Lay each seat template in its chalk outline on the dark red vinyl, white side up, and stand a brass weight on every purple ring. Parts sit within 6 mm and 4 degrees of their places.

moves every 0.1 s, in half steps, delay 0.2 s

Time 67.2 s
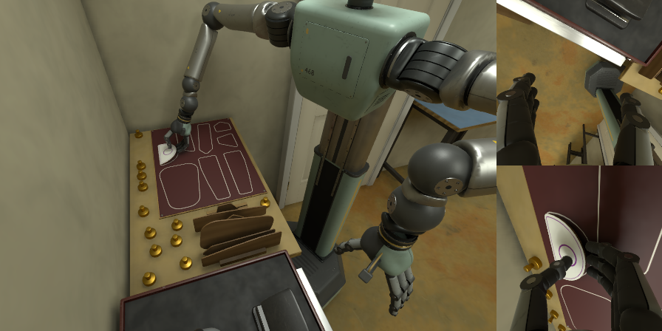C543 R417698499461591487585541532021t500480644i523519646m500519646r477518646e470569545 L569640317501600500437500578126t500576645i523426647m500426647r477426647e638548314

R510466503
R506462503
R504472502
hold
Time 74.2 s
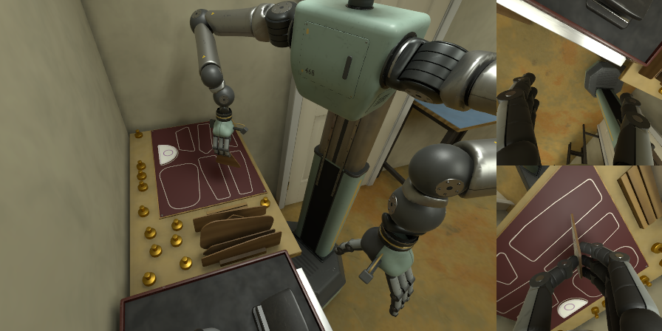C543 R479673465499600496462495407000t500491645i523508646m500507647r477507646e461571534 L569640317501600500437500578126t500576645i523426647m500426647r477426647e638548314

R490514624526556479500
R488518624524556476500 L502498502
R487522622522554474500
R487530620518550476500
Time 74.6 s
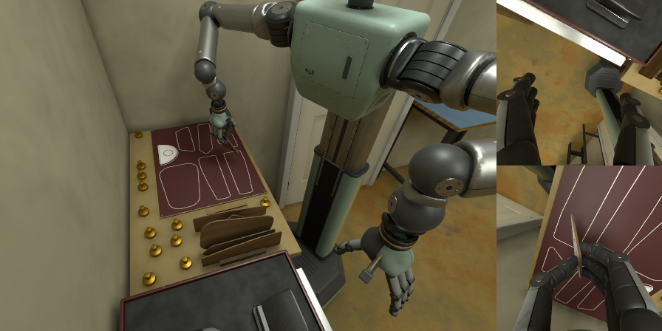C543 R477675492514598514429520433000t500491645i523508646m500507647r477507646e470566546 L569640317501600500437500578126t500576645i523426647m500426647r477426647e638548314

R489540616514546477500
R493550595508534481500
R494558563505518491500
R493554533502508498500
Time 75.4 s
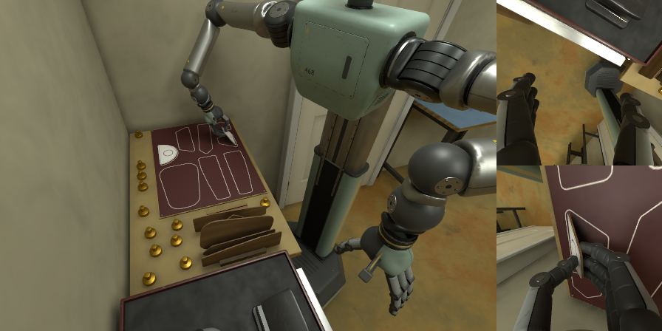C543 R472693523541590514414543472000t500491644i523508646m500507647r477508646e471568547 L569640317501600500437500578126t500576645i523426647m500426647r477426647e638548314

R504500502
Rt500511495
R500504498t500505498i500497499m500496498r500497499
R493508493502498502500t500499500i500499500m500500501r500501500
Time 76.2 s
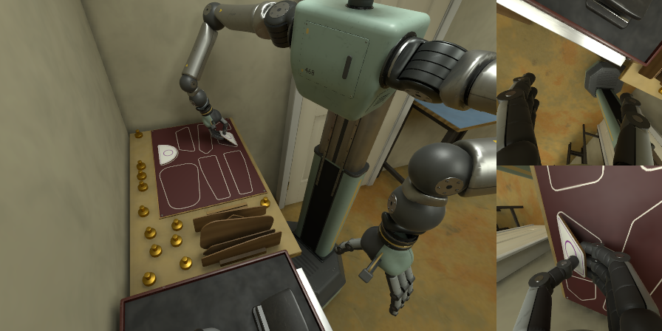C543 R471696522540590516415543470002t500490644i523510647m500510648r477511647e468571544 L569640317501600500437500578126t500576645i523426647m500426647r477426647e638548314

R500510500t500494500i500505499m500505499r500504499e491502489
R502510502t500489500i500509499m500510498r500508499
R506506503t500489500i500509500m500510498r500508499
R506500501t500493501i500504501m500504500r500505500
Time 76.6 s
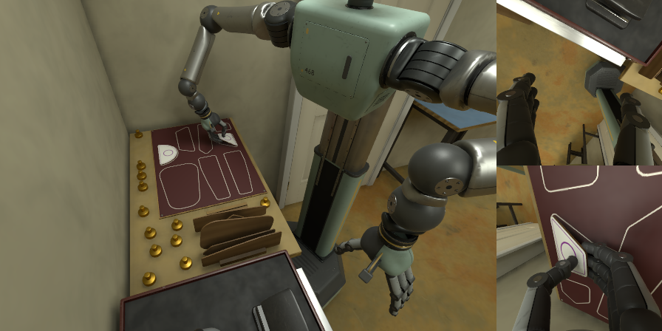C543 R470698521540590516416543468009t500487644i523514646m500513647r477514647e467572542 L569640317501600500437500578126t500576645i523426647m500426647r477426647e638548314

R506496501t500498501i500500501r500501501
R506496501t500501500i500498500
R502496500i500498500m500498500
R494498499t500501500m500499500r500499500
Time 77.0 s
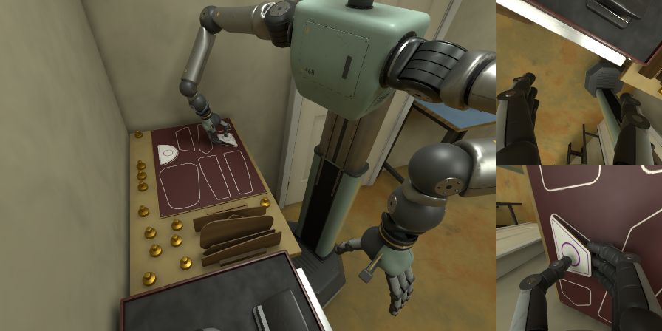C543 R471699521540590516416543468023t500479645i523520647m500520647r477519647e467572542 L569640317501600500437500578126t500576645i523426647m500426647r477426647e638548314

R488500497
R483500494
R485492493
R487482495
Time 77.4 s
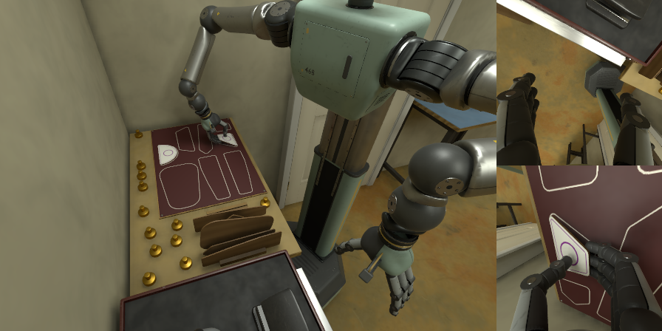C543 R469699521540590516416543468021t500480645i523518647m500519647r477519647e466572541 L569640317501600500437500578126t500576645i523426647m500426647r477426647e638548314

R492470499
R498460500
R500466500
hold
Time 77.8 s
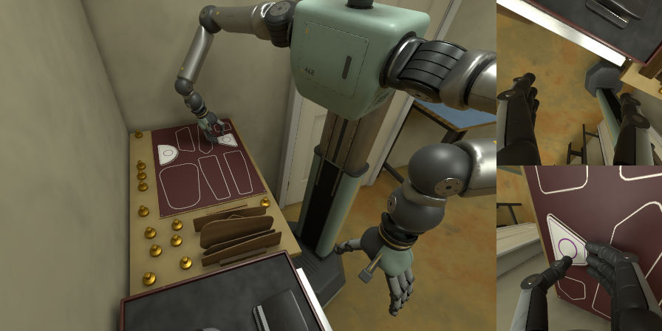C543 R466694520540590516416543468021t500480645i523518647m500519647r477519647e468570543 L569640317501600500437500578126t500576645i523426647m500426647r477426647e638548314

hold
hold
hold
hold
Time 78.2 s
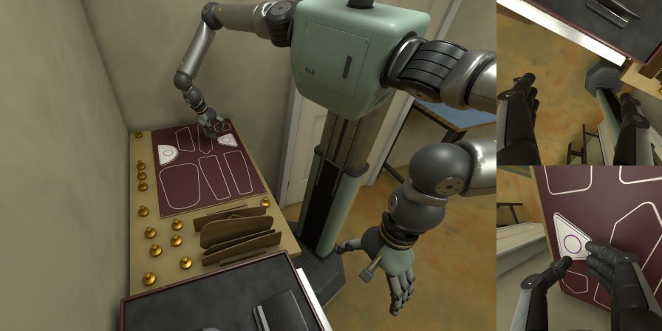C543 R466691520540590516416543468021t500480645i523518647m500519647r477519647e468569544 L569640317501600500437500578126t500576645i523426647m500426647r477426647e638548314

hold
R504500500
hold
hold
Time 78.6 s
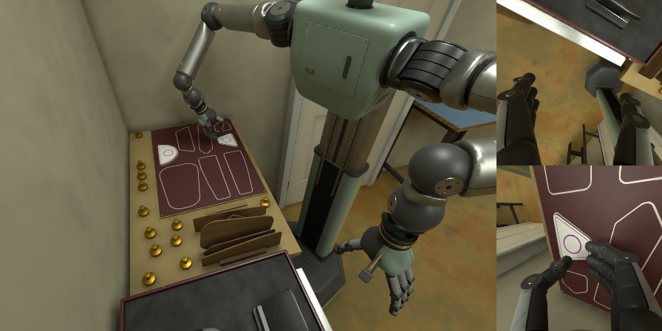C543 R466691520540590516416543468021t500480645i523518647m500519647r477519647e468569544 L569640317501600500437500578126t500576645i523426647m500426647r477426647e638548314

R502494498500498502500r500499500
R504476482498492504500t500504500i500496500m500496500r500495500
R506458461495484509500t500503499i500499499m500498499r500498499
R511454429491470515500t500507498i500497499m500496499r500496499
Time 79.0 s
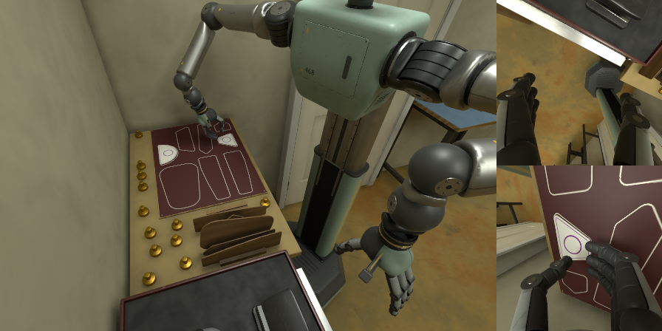C543 R467689518539591517416542466019t500481645i523517647m500518647r477517647e469569544 L569640317501600500437500578126t500576645i523426647m500426647r477426647e638548314

R516458398488458521500t500502500i500498500m500498500r500498500
R517466384484452524500t500503499i500499500m500499500r500498499
R517474380482450522500t500499501i500501501m500500501r500499500
R517480380480450520500t500500501i500501500e461514449
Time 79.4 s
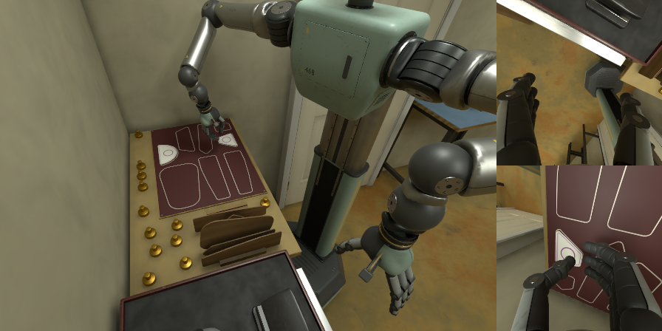C543 R468681498520596517425526440012t500485644i523515646m500515646r477514646e467568543 L569640317501600500437500578126t500576645i523426647m500426647r477426647e638548314

R517484380478450518500t500504499i500498500m500498500r500498500
R515488384477452514500t500501500i500499500m500499500r500501500
R517490384477452512500t500499500r500501500
R515492382475454510500t500498501
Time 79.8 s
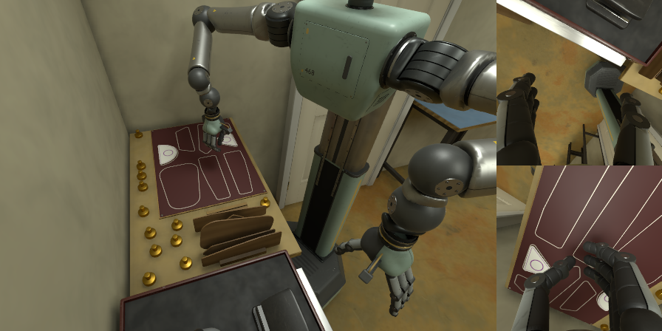C543 R471678471503600506451506413010t500486644i523514646m500514647r477513646e459572531 L569640317501600500437500578126t500576645i523426647m500426647r477426647e638548314

R515494382473454509500
R513496382473454507500e477512448
R513498382474456504500
R511500382474456500500
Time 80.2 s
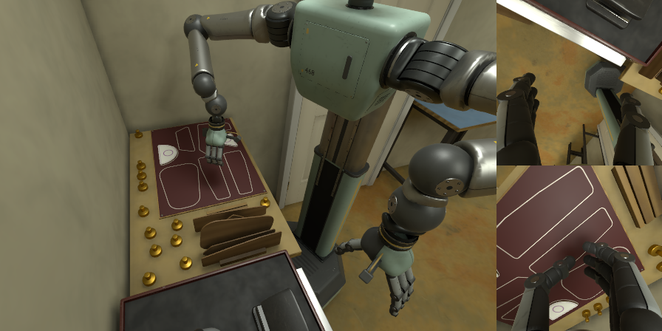C543 R474677444498599487484486402012t500485645i523514646m500514647r477514646e453576519 L569640317501600500437500578126t500576645i523426647m500426647r477426647e638548314

R513502384476458498500
R511502380476460498500
R511506382478464496500
R511510382482470496500e490522419
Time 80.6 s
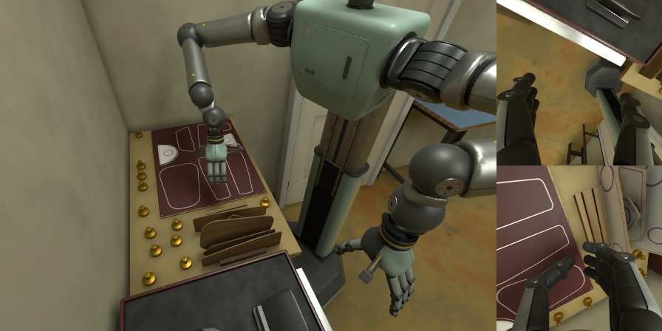C543 R476678418505595469515469406012t500484645i523514646m500514647r477514646e449581505 L569640317501600500437500578126t500576645i523426647m500426647r477426647e638548314

R510516393486478497500e494518412
R509528423e502526432
R506540459e508530455
R503544488498500500500
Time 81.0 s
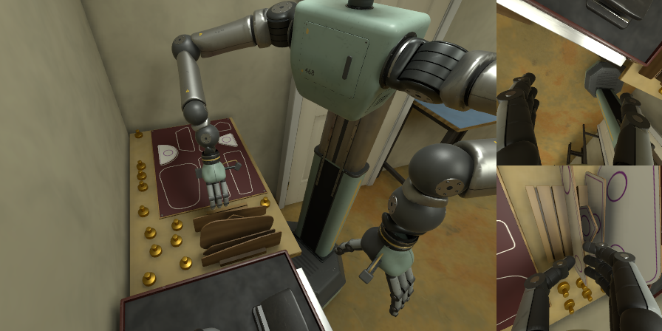C543 R478682394513591462529459413012t500484645i523514646m500514647r477514646e448586489 L569640316501600500437500578126t500576645i523426647m500426647r477426647e639548314

R500540502
R501524506500500500500
R500508504
hold
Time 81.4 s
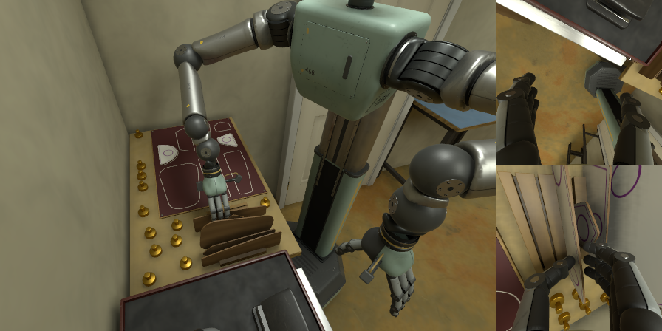C543 R478690393513591461530459414012t500484645i523514646m500514647r477514646e450590486 L569640317501600500437500578126t500576645i523426647m500426647r477426647e639548314

hold
hold
hold
R498498504
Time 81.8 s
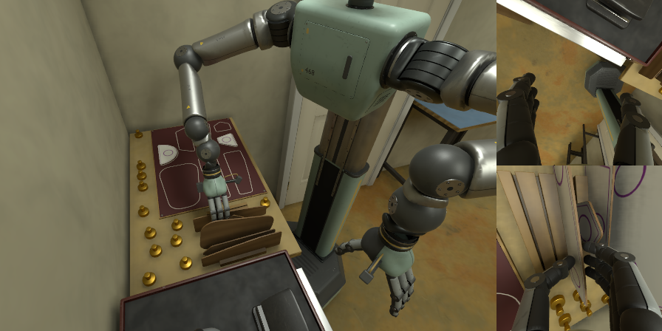C543 R478690392513591462530459414012t500484645i523514646m500514647r477514646e450590486 L569640317501600500437500578126t500576645i523426647m500426647r477426647e639548314

hold
R498498504
hold
hold
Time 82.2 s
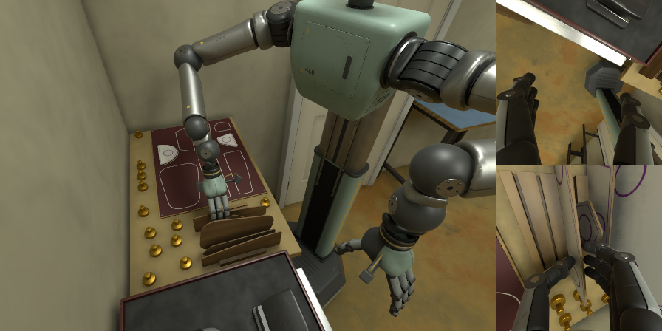C543 R478690393513591462529459414012t500484645i523514646m500514647r477514646e450590486 L569640317501600500437500578126t500576645i523426647m500426647r477426647e639548314

hold
hold
R500498502
hold
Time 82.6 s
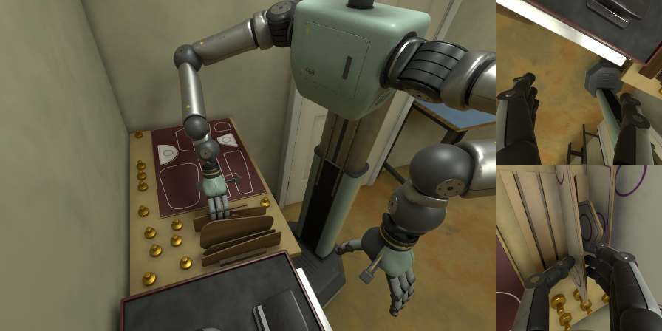C543 R478690393513591462529459414012t500484645i523514646m500514647r477514646e450590486 L569640317501600500437500578126t500576645i523426647m500426647r477426647e639548314

hold
hold
hold
hold
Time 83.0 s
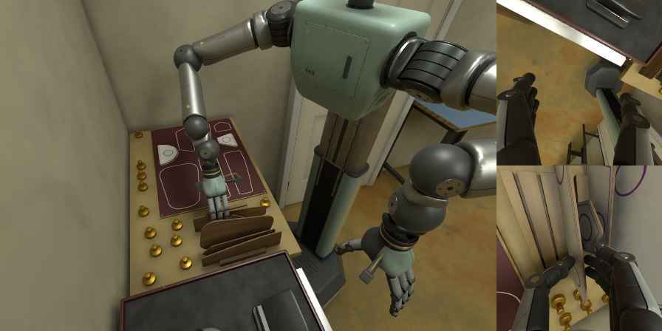C543 R478690393513591462529459414012t500484645i523514646m500514647r477514646e450590486 L569640317501600500437500578126t500576645i523426647m500426647r477426647e639548314

Rt500501500m500499500
Rt500504500i500497500m500496500r500497500
Rt500505500i500496500m500495500r500496500
Rt500505500i500496500m500495500r500496500
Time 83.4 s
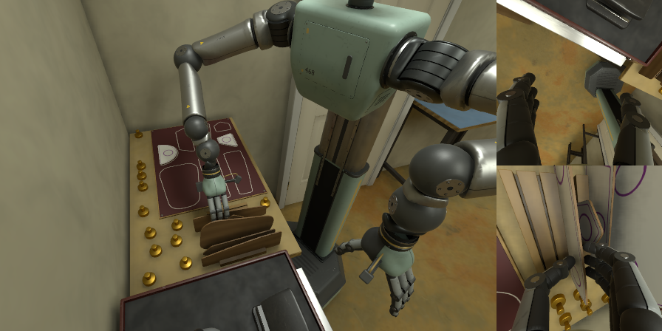C543 R478690393513591462529459414010t500485645i523514646m500513647r477514646e450590486 L569640317501600500437500578126t500576645i523426647m500426647r477426647e639548314

Rt500505500i500496500m500494500r500496500
Rt500505500i500496500m500494500r500496500
Rt500500499i500495500m500499499r500495500
Rt500502499i500499500m500497499r500499500
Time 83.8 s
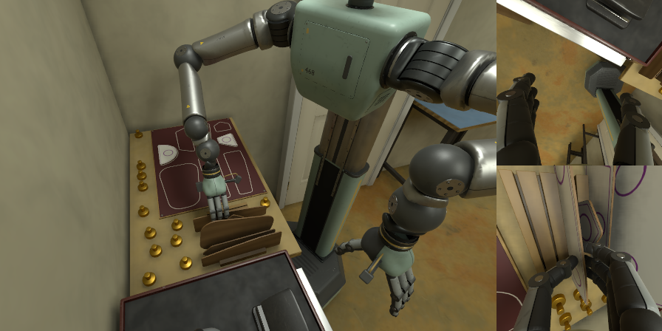C543 R478690393513591462529459414001t500490646i523509647m500508648r477510647e450590486 L569640317501600500437500578126t500576645i523426647m500426647r477426647e639548314

Rt500507497i500498499m500495498r500498499
Rt500513495i500497498m500493497r500496498
Rt500515493i500495497m500492496r500494497
R502480502m500491496
R502452502t500513494i500494497
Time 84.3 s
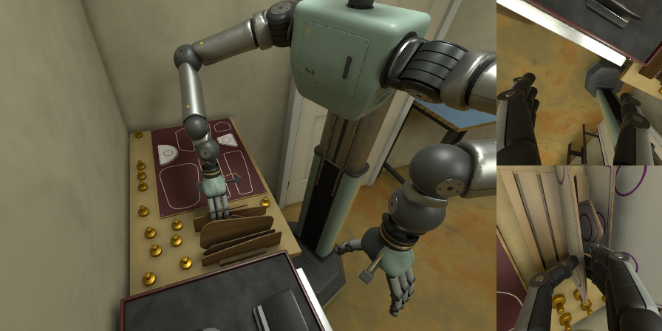C543 R478690393513591462529459413000t500491645i523508646m500508647r477508647e450590486 L569640317501600500437500578126t500576645i523426647m500426647r477426647e639548314

R495434527502506502500
R488436567508516501500i500495498
R481448596516532502500e493456555
R478468607526550504500e495462531
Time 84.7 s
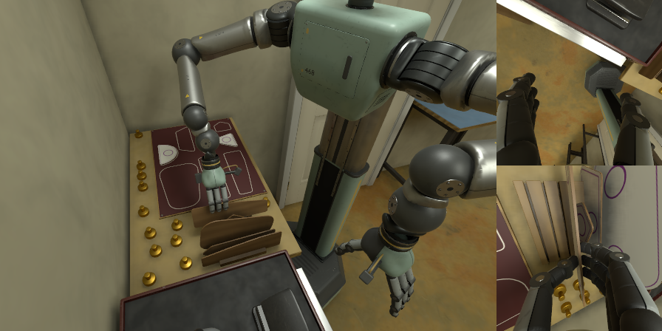C543 R477678399510592463525462411000t500491645i523508646m500507647r477508646e448584493 L569641316501600501437500578126t500576645i523426647m500426647r477426647e639548314

R480484602534560501500
R479494594538564498500
R478500588538564494500
R480504586535564491500e495478486
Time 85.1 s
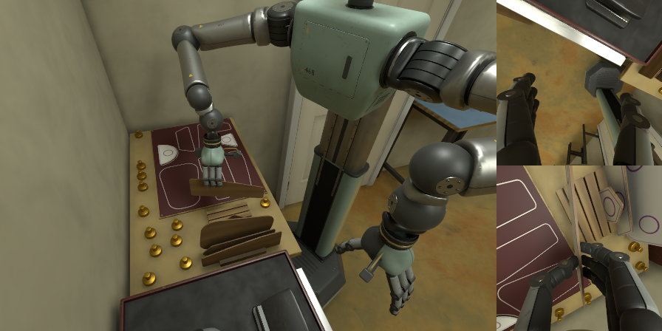C543 R472674421498599484486483402000t500491645i523508646m500507647r477508646e447578497 L569640317501600500437500578126t500576645i523426647m500426647r477426647e639548314

R478506588535566487500e491458491
R478508586532564481500e496468502
R478514586530564477500e502488522
R478520586528564475500
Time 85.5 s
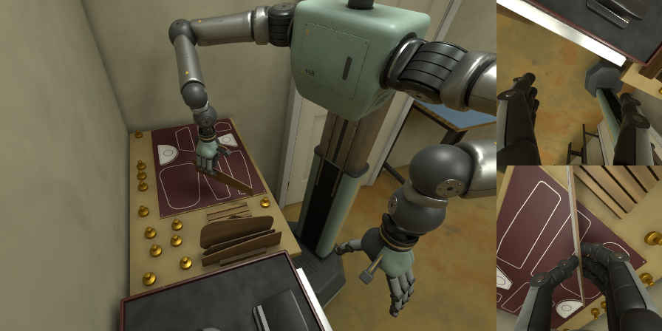C543 R467675440506599508441510420000t500491645i523508646m500507647r477508646e446572498 L569640316501600500437500578126t500576645i523426647m500426647r477426647e639548314

R476530589524564474500
R475540591517562470500
R479552578512548477500
R487562555507528487500
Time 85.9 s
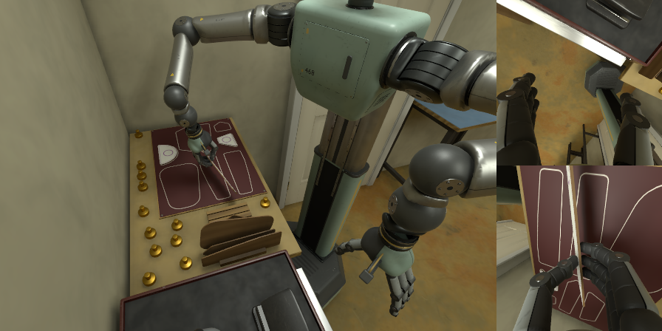C543 R463681459532593516416536459000t500491645i523508646m500507647r477508646e449574508 L569640317501600500437500578126t500576645i523426647m500426647r477426647e639548314

R491560529503512494500
R486546505
R489526495
R496510498
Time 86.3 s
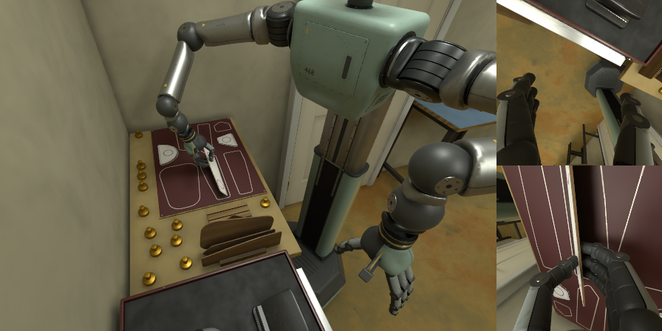C543 R460693467541590515414543472000t500491645i523508646m500507647r477508646e450580508 L569640317501600500437500578126t500576645i523426647m500426647r477426647e639548314

hold
hold
R502500502t500511495m500491497r500493497
R496504496500496502500t500505498i500497499m500496499r500497499
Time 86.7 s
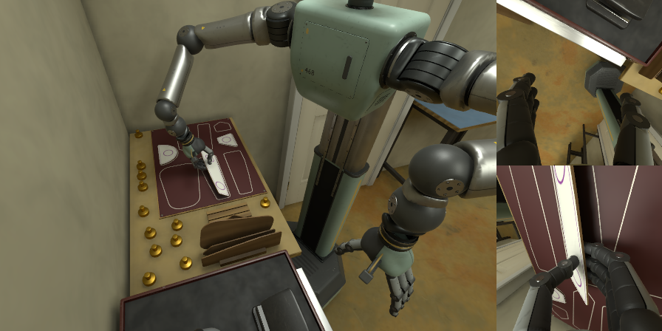C543 R459695466541590515414543472000t500492644i523509646m500508647r477509646e450581507 L569640317501600500437500578126t500576645i523426647m500426647r477426647e639548314

R489508491498494502500t500499500i500499500m500500499r500501500e494502476
R487510489498492500500i500501500m500500499e493502473
R489512491500492500500t500499500m500500499e495508470
R494512497t500499500i500500499m500500499r500500499e498508480
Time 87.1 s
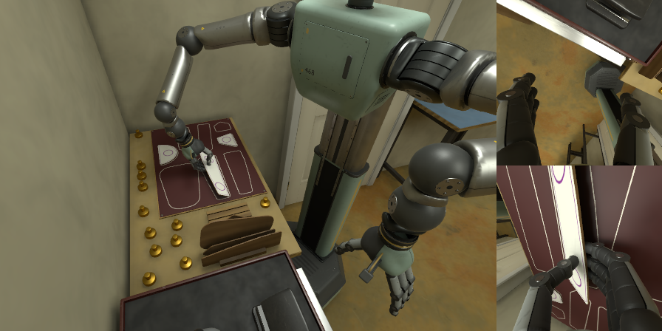C543 R457696465540590516415543468002t500490645i523510647m500510648r477510647e449581504 L569640317501600500437500578126t500576645i523426647m500426647r477426647e639548314

R498510500t500498500i500501499m500501499r500501499e501506492
R502508502t500494500i500504499m500505499r500505499e502504496
R504506504t500489500i500508499m500509499r500508499e499502494
R507502505t500489500i500509499m500509499r500509499
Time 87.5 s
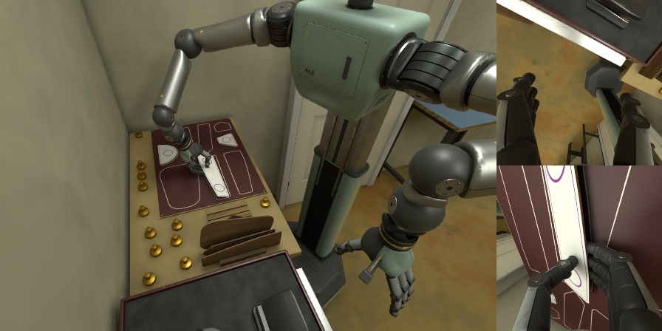C543 R456699464540590517416543467007t500488644i523513647m500513647r477513646e449582501 L569640317501600500437500578126t500576645i523426647m500426647r477426647e639548314

R506498503t500494500i500505500m500504500r500504500
R504496502t500499501i500501501m500500501
R504496502t500501500m500498500r500499501
R498496500t500501500i500498500
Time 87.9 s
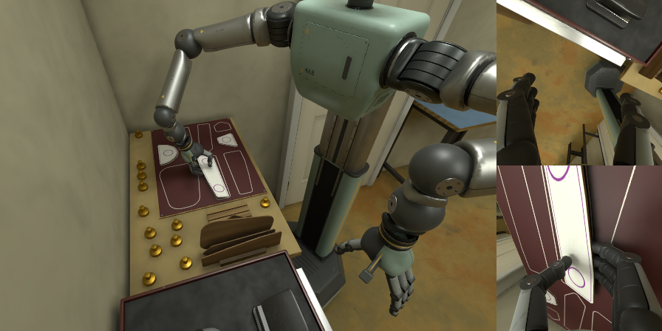C543 R457699464540590517416543467023t500479645i523520646m500520647r477520646e449582502 L569640317501600500437500578126t500576645i523426647m500426647r477426647e639548314

R490498497i500498500
R483498494r500498500
R481498494
R483490494r500499500
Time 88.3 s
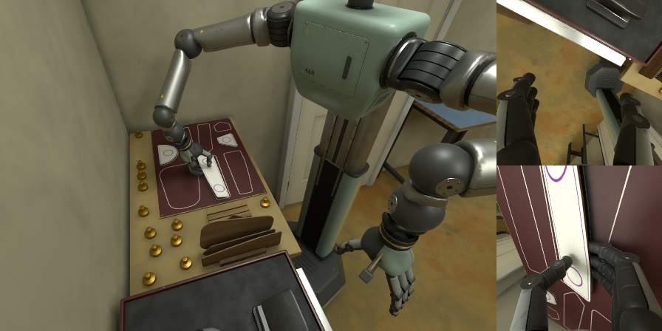C543 R455699464540590517416543467021t500480645i523518647m500518646r477519647e449582500 L569640317501600500437500578126t500576645i523426647m500426647r477426647e639548314

R487478495
R492466499
R496460500
R500474500
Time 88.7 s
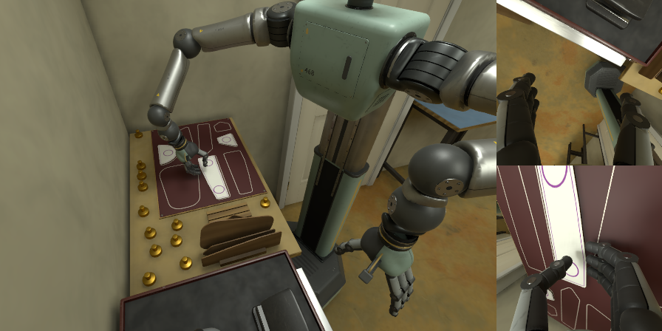C543 R452695462540590517416543467020t500480645i523518647m500518646r477518647e448580500 L569640317501600500437500578126t500576645i523426647m500426647r477426647e639548314

R502490502
hold
hold
hold
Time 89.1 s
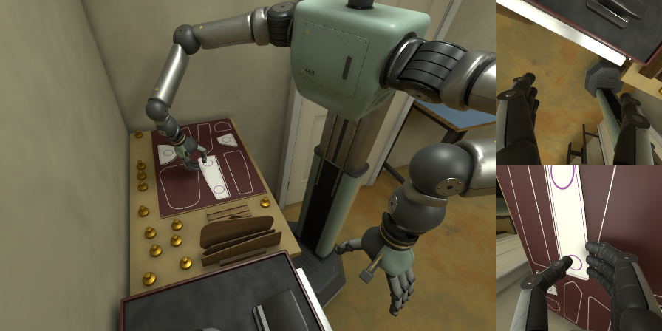C543 R452691462539590517416543467020t500480645i523518647m500518646r477518647e448579501 L569640317501600500437500578126t500576645i523426647m500426647r477426647e639548314

hold
hold
R502500500
hold
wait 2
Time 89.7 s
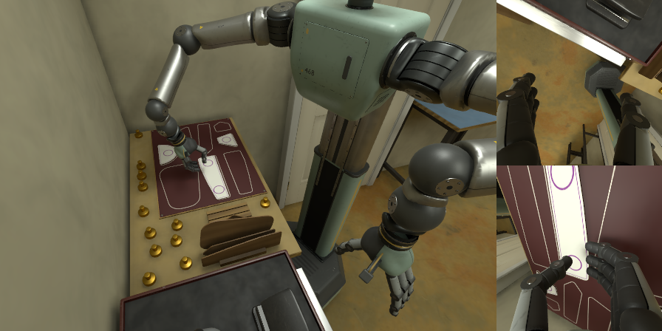C543 R452691462540590517416543467020t500480645i523518647m500518646r477518647e448579501 L569640317501600500437500578126t500576645i523426647m500426647r477426647e639548314

R504494502498500504500t500496500i500504500m500504500r500504500
R508492503497500508500t500493500i500507500m500507500r500507500
R510492503495498513500t500490500i500510500m500510500r500510500
R515494505493498515500t500489500i500511500m500511500r500511500
R516496502492498519500t500488500i500512500m500512500r500512500
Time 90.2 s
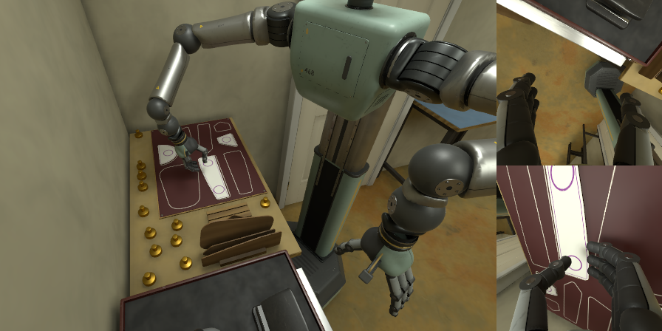C543 R452691462536592516414539466029t500476645i523523647m500523646r477523647e449577505 L569640317501600500437500578126t500576645i523426647m500426647r477426647e639548314

R520500504490496523500t500488500i500512500m500512500r500512500
R522504504488496523500t500487500i500512500m500512500r500512500
R524506504488498525500
R526510504488498525500
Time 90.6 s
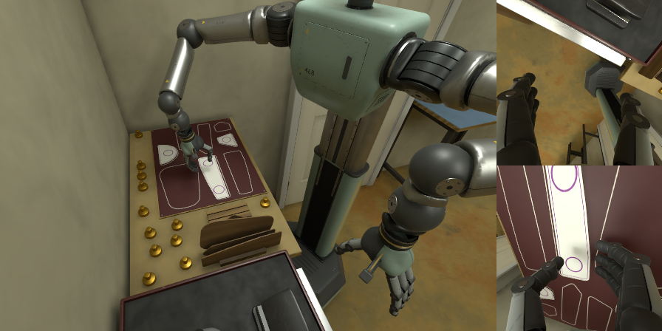C543 R456691462521597510411523461056t500463645i523537647m500537647r477537647e451576514 L569640317501600500437500578126t500576645i523426647m500426647r477426647e639548314

R526512504488496523500
R524518504492496519500
R522524504495498513500e502508504
R516524502497500506500e500508496
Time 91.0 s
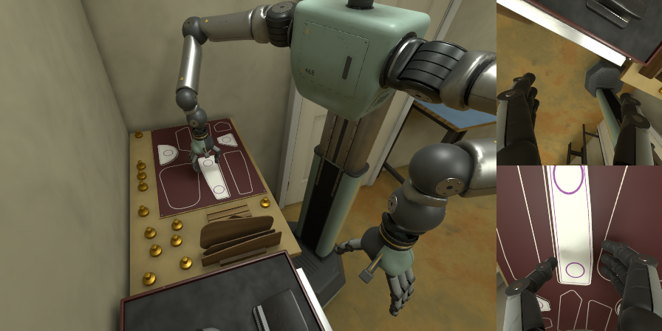C543 R460693463503600503410504458069t500456645i523543647m500543647r477543647e454577521 L569640317501600500437500578126t500576645i523426647m500426647r477426647e639548314

R508520501
R502516502
R502512502
R502510502
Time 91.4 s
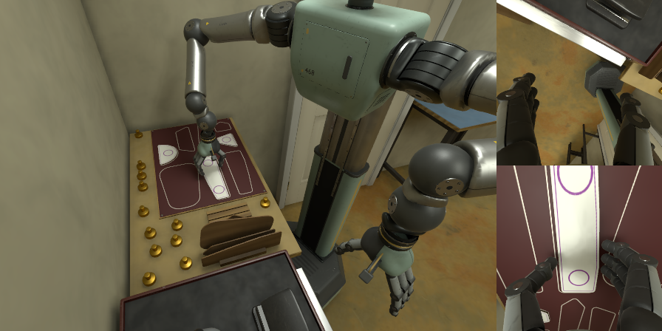C543 R463699463499600501410499457070t500455645i523543647m500543646r477543647e454579520 L569640317501600500437500578126t500576645i523426647m500426647r477426647e638548314

R502510502
R500508502
R500506502
hold
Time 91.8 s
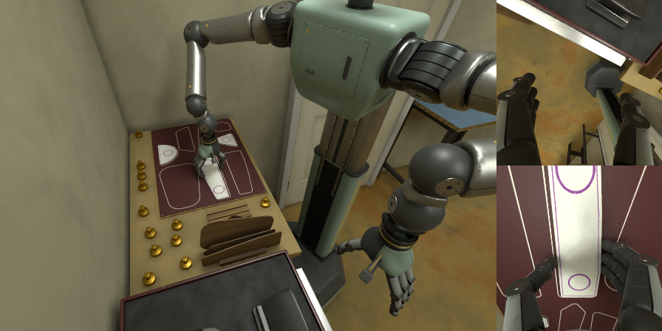C543 R463701463499600501410499457070t500455645i523543647m500543646r477543647e454580519 L569640317501600500437500578126t500576645i523426647m500426647r477426647e639548314

hold
R502500502
hold
Rt500502500i500498500m500498500r500498500
Rt500505500i500495500m500495500r500495500
hold
R500500500t500500499i500495500m500495500r500501500
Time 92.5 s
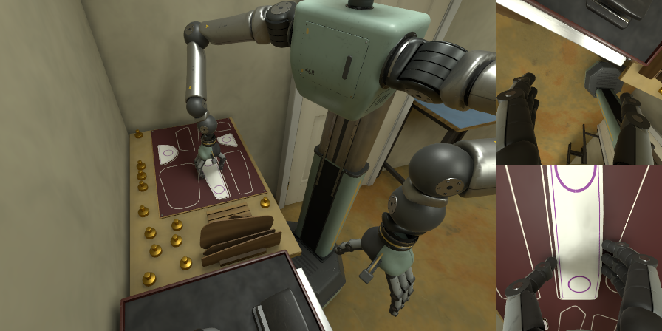C543 R463702463499600501410499457069t500456645i523542647m500542647r477542647e454580519 L569640317501600500437500578126t500576645i523426647m500426647r477426647e639548314

Rt500499500i500501500m500495500r500502500
R502502502m500495500
R502502502m500495500
Rm500495500
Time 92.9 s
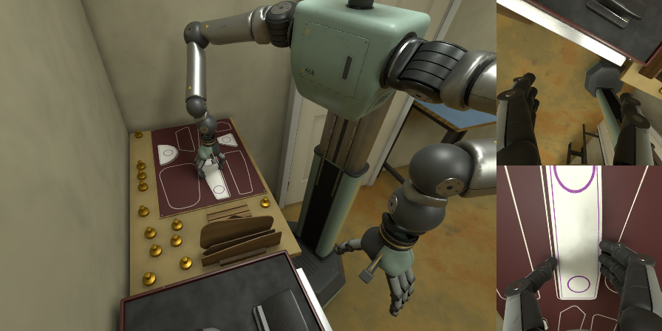C543 R463702463499600501410499457064t500456645i523540647m500538647r477542647e454580519 L569640317501600500437500578126t500576645i523426647m500426647r477426647e638548314

hold
Rm500495500
Rm500495500
R502500504m500495500
Rm500499500
R502502502t500504500i500498500m500499500r500498500
Rt500508500i500496500m500497500r500496500
Rt500510499i500495499m500495499r500495499
hold
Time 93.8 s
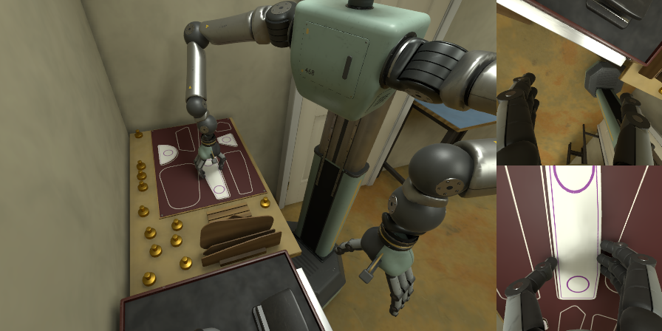C543 R463702463499600501410499457061t500457645i523539647m500536647r477540647e454580519 L569640317501600500437500578126t500576645i523426647m500426647r477426647e638548314

R500500502i500498500r500498500
hold
R502500504
hold
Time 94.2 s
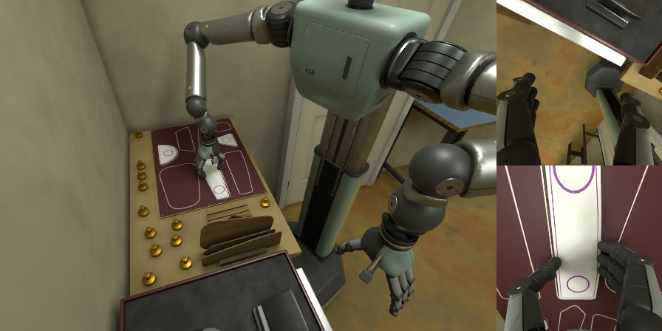C543 R463702463499600501410499457055t500462644i523536646m500535646r477537646e454580519 L569640317501600500437500578126t500576645i523426647m500426647r477426647e638548314

R502502504
R500502504
hold
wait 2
R505498506t500502500i500501500m500497500r500501500
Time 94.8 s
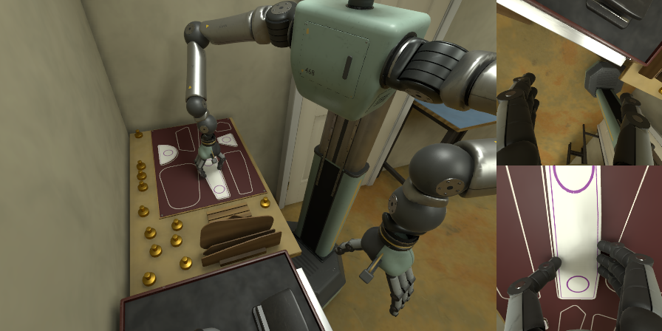C543 R463702463499600501410499457055t500463644i523536646m500535646r477537646e454580519 L569640317501600500437500578126t500576645i523426647m500426647r477426647e639548314

R507496507t500498500i500503500m500501500r500503500
Rt500494500i500507500m500506500r500506500
Rt500492500i500507500m500508500r500506500
Rt500494501
hold
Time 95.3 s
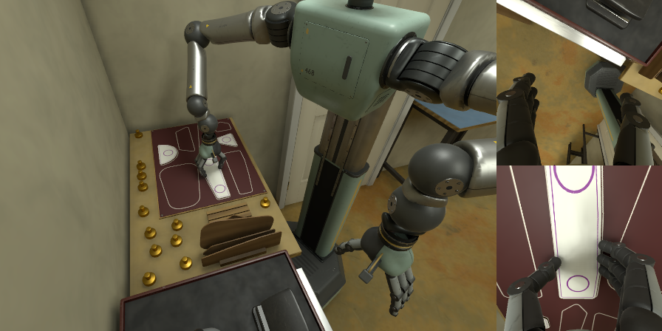C543 R464701464499600501410499457061t500460644i523540646m500538646r477541646e454580520 L569640317501600500437500578126t500576645i523426647m500426647r477426647e638548314

hold
R500496502t500499500
R502486502
R502476502
